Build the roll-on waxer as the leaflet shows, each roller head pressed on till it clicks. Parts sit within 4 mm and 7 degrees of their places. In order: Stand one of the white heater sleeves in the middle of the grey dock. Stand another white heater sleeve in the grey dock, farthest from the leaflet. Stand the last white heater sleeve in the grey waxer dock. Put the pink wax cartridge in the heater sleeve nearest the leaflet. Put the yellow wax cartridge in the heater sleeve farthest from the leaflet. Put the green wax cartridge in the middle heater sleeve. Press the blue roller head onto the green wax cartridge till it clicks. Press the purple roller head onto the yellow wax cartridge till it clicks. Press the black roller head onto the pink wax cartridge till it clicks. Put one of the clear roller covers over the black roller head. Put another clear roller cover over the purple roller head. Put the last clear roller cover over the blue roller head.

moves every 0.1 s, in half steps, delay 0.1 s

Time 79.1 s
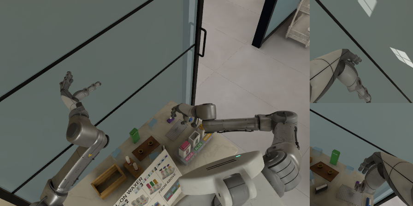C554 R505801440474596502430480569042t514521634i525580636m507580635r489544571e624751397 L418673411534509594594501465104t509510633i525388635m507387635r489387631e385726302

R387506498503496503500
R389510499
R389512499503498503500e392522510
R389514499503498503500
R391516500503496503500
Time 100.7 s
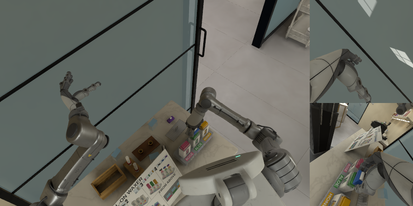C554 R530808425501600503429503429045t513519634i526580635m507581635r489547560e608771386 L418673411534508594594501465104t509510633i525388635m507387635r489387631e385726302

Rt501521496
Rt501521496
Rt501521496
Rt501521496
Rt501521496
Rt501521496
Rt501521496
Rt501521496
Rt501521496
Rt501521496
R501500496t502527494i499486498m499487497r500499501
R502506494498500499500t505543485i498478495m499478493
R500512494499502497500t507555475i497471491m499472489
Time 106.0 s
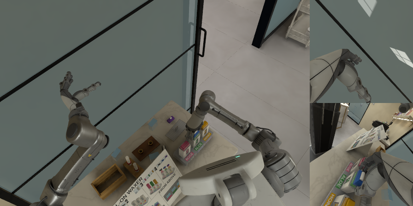C554 R531814424503600502430503429057t513514634i526587636m507588635r489543571e608773385 L418673411534508594594501465104t509510633i525388635m507387635r489387631e385726302

hold
R501476498
R501454498
R503444499e509474524
R501450496e516464530
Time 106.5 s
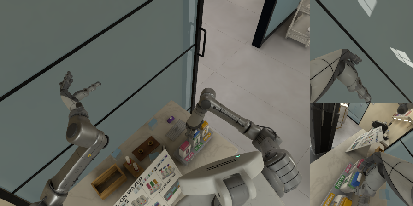C554 R531808424503600503430504429057t513514634i526587636m507587635r489543571e608772386 L418673411534508594594501465104t509510633i525388635m507387635r489387631e385726302

R503468499e511472524
hold
hold
hold
hold
hold
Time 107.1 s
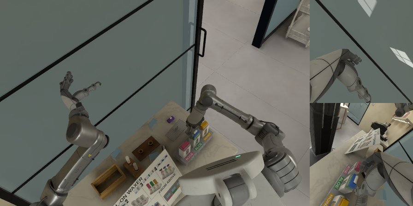C554 R531802424503600502430504429057t513514634i526587636m507587635r489543571e611767390 L418673411534508594594501465104t509510633i525388635m507387635r489387631e385726302

hold
Lr500509501
R501498498 Lr499540495
Li501500500r500566467
Lr500554446
Lr502525453
Lr501504474
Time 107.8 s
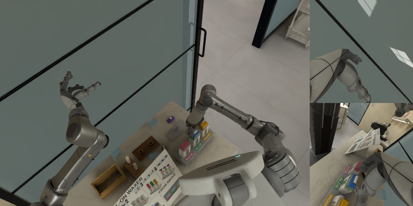C554 R531802424503600502430503429057t513514634i526587636m507587635r489543571e611767390 L418673411534508594594501465104t509510633i526388635m507387635r488453599e385726302

hold
Lr500500495
B501497497
B502487489
B505473477
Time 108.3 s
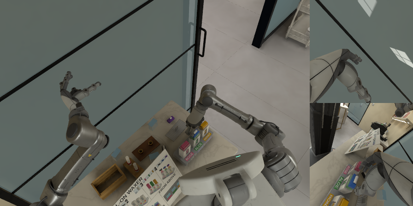C554 R531802424503600502429504429057t513514634i526587636m507587635r489543571e612767390 L418673411535508593594501465104t509510633i526388635m507387635r489457572e385726302

B507460465
B508449455
B508441449
B509438446
B509439446
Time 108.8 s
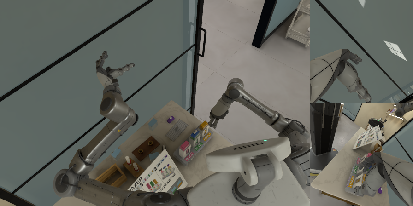C554 R569803436503600502421503439057t513514634i526587636m507587635r489543571e644767391 L455673439547509588588501453104t509510633i526388635m507387635r489457571e408726335

B508443449
B507450456
B506461465
B505474476
B503488489
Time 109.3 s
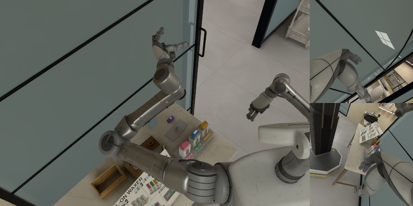C554 R620803442503600501411503454057t513514634i526587636m507587635r489543571e685767385 L508672464561509579579502439104t509510633i526388635m507387635r489457571e442726369

hold
hold
hold
hold
hold
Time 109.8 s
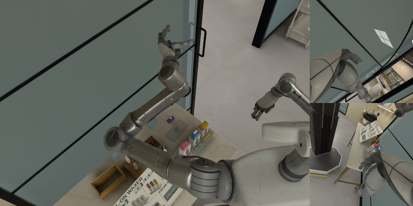C554 R623802442503600502411504455057t513514634i526587636m507587635r489543571e689767384 L511673465562508578578501437104t509510633i526388635m507387635r489457571e446726373

hold
hold
hold
hold
hold
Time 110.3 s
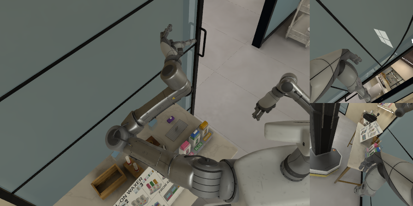C554 R624802442503600501411503455057t513514634i526587636m507587635r489543571e689767384 L513673466562509578578502437104t509510633i526388635m507387635r489457571e446726373

L498526500494508506500t501495501i500504501m500503500
L496554502488518510500t501492501i500507501m500507500
L490576502486524514500t502490500i500510500m500510500e467506439
L486588502484528518500t502490500i500510500m500510500e465492437
L484596504482530520500t502490500i500510500m500510500e467482441
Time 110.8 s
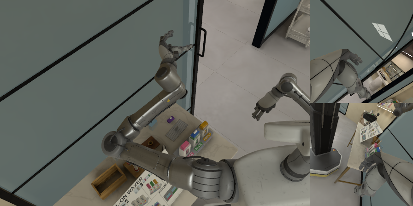C554 R624802442503600501411503455057t513514634i526587636m507587635r489543571e689767384 L512683467569518570571502429091t510502634i526396636m506394635r489457571e442727365

L486596506484530520500t501495500i500504500m500510500e471474449
L490596506487530522500t501495500i500503500m500505500e475468459
L490598506487530524500i500503500m500504500
L490596506487530524500
L490596504489530526500t500496500i500501500m500503500
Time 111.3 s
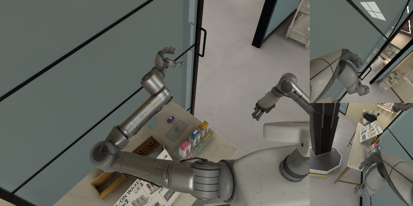C554 R624802442503600501411504455057t513514634i526587636m507587635r489543571e689767384 L509710468579540546549503413069t512491634i526405636m506406635r489457571e435721352

L490594504491530526500t501482499i499507500m500509499r500499498
L490594506491530526500t500501500i500501500m501500500r500499500
L492594506493530526500t499505500m500497500r500500501
L492596506495528528500
L492596506497528528500m500498500
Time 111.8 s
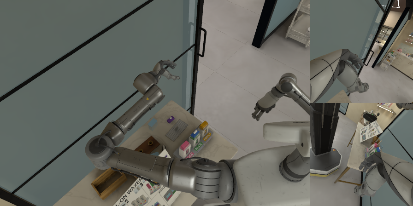C554 R624802442503600501411504455057t513514634i526587636m507587635r489543571e689767384 L506736469577561519522503403062t512487634i525409636m507410635r489456571e433710354

L494594504497530528500
L494594504499530528500
L494596504501530530500
L496596504503530528500
L496596504505530528500
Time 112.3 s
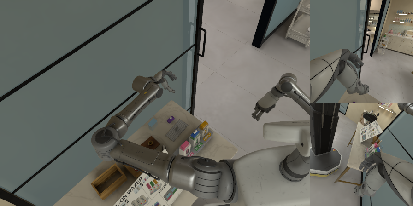C554 R624802442503600501411504455057t513514634i526587636m507587635r489543571e689767384 L503763470562578499495503400066t512490634i526408636m507408635r489457572e437713363

L496596502505530528500
L496596502507530528500e531538537
L494596502509528526500e531538533
L494596502511528526500
L496598502511530526500
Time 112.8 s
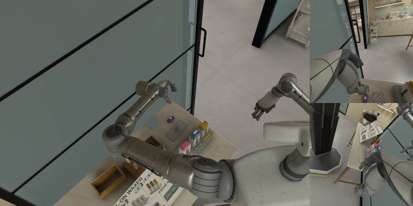C554 R624802442503600501411504455057t513514634i526587636m507587635r489543571e689767384 L501789471541591489467504406066t512490634i526408636m507408635r489457572e444723371

L496596502513530526500
L496596500515530524500
L494598500517528524500
L494598498517528524500e543548525
L496592498516528522500e542544519
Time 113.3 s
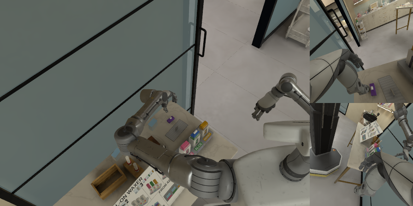C554 R624802442503600501411504455057t513514634i526587636m507587635r489543571e689767384 L498816472518598492442504419066t512490634i526408636m507408635r489457572e453737377

L496578498514524518500e540542517
L496560498512518514500e534536513
L498534498508512508500
L500514498504506504500
L500502498
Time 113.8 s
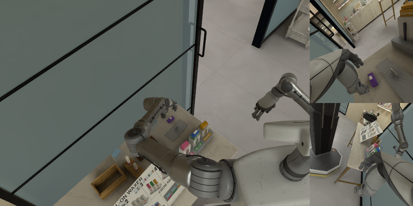C554 R624802442503600501411504455057t513514634i526587636m507587635r489543571e689767384 L496835473504600501427503432066t512490634i526408636m507408635r489457572e461746380

hold
L502498498
hold
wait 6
L502494496
hold
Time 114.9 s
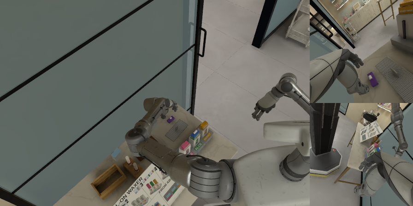C554 R624802442503600501411503455057t513514634i526587636m507587635r489543571e689767384 L496836473503600502426503432066t512490634i526408636m507408635r489457572e462746380

hold
hold
L504518494t500497500i500502500m500503500
L508540490502500502500t500494500r500500499
L510554488t502475497i499511499m500512498r500500497
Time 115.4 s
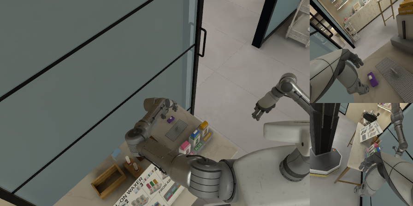C554 R624802442503600501411503455057t513514634i526587636m507587635r489543571e689767384 L496837473503600502426503432065t512490634i526408636m507408635r489457572e462747380

L508554492t500500499i500501500m500501500r501500500
L506544496t499507500i500499500r500500501
L502534496t498512501
L500518496
hold
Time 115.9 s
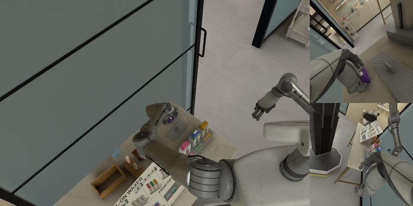C554 R624802442503600501411504455057t513514634i526587636m507587635r489543571e689767384 L498850472502600502426503432059t513486634i525411636m507411635r489457571e470754381

hold
Lt500497500i500501500m500502500
Lt501494500i500505500m500505500
hold
Li500505500m500505500
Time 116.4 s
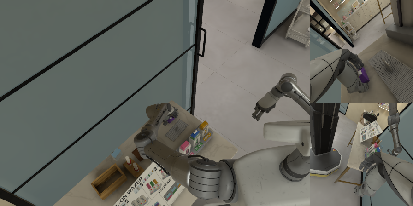C554 R624802442503600501411503455057t513514634i526587636m507587635r489543571e689767384 L498851471502600502426503432053t513484634i525414636m507414635r489457571e470755381

Lt501496500i500506500m500505500
Li500506500m500505500
Lt500501500i500501500m500501500
Lt500492499i500503499m500502499r500500499
Lt501484497i499506498m500506498r500500497
